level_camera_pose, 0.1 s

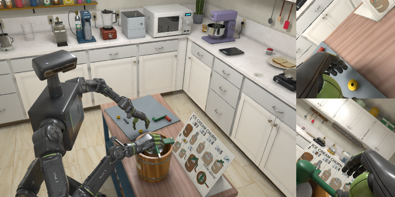R 47 862 926, 61 71 36, 61 -71 36, 39, tips 15 20 124, 21 74 126, 4 74 126, -12 75 122, -27 77 109. L -35 1089 1342, 0 100 0, -98 0 -20, 65, tips 15 -7 124, 20 -87 126, 4 -87 126, -13 -87 122, -28 -89 109. Base. Camera 1946, 1 54 84, 100 -1 0
R512716481561571536561429536039t500500500i500500500m500500500r500500500l500500500 L491772586500600500402500480065t500500500i500500500m500500500r500500500l500500500 B500500500

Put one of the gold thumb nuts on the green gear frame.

R512717482561571536561429536040l500501500 L491773585500600500402500480051t500487500i501511500m500512500r501511499l500510500
